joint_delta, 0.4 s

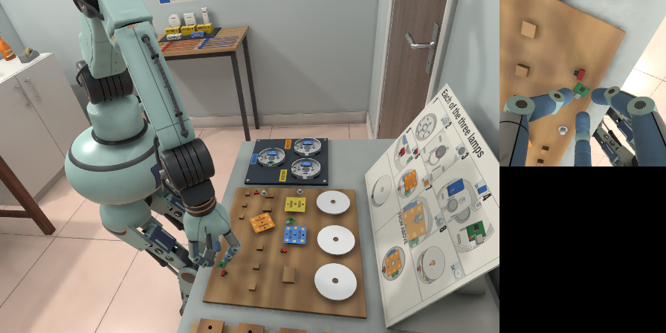R joints 44 37 101 10 36 135, 345 -356 44, 0 1 -100, -99 13 0, 25, tips 0 -21 147, 17 10 147, -18 10 147. Torso joints 264. Base. Camera 581 -759 617, -24 75 -61, 97 20 -14

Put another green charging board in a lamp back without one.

R496503493486505582501t500500500i500500500m500500500
